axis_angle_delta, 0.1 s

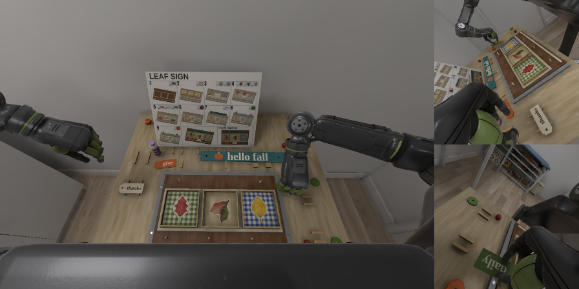R 284 -244 871, -3 -1 -100, -100 4 3, 10, tips 15 29 124, 15 64 125, 6 45 64, -10 43 56, -22 41 51. L 319 355 996, -1 0 -100, 1 100 0, 14, tips 15 -27 124, 15 -67 125, 7 -44 74, -10 -40 66, -21 -39 60. Base. Head 0 56. Camera 93 1 1406, 56 0 -83, 0 -100 0

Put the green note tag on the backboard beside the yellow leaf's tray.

right position: -4.3 3.1 -0.1; rotation: 0.22 0.90 0.37 0.5; gripper: 0.1; thumb: 0.0 0.6 -0.1; index: 0.1 -0.6 -0.2; middle: 0.0 0.0 0.0; ring: 0.0 0.0 0.0; little: 0.0 0.0 0.0
left position: 0.0 0.0 0.0; thumb: 0.0 0.0 0.0; index: 0.0 0.0 0.0; middle: 0.0 0.0 -0.1; ring: 0.0 0.0 0.0; little: 0.0 0.0 0.0
base: 0.0 0.0 0.0
head: 0.1 0.1
